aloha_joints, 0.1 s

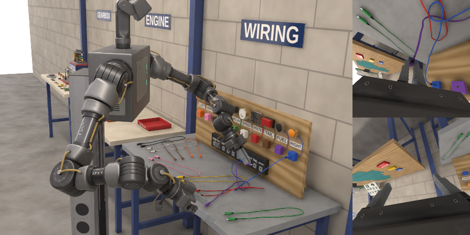R joints -18 37 33 115 -58 -20 52, 448 -474 233, 80 22 -57, -27 96 0, 110. L joints 63 30 -89 97 -35 -42 101, 603 98 184, 57 -31 -76, 47 88 0, 12. Torso joints 937. Base. Camera 479 -1631 865, -12 96 -27, 99 13 3
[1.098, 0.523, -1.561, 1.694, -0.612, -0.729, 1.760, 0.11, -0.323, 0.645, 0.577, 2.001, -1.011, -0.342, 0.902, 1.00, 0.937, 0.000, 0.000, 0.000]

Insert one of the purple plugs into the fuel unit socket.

[1.097, 0.496, -1.515, 1.680, -0.716, -0.851, 1.951, 0.00, -0.322, 0.644, 0.577, 2.000, -1.010, -0.342, 0.900, 1.00, 0.937, 0.000, 0.000, 0.000]
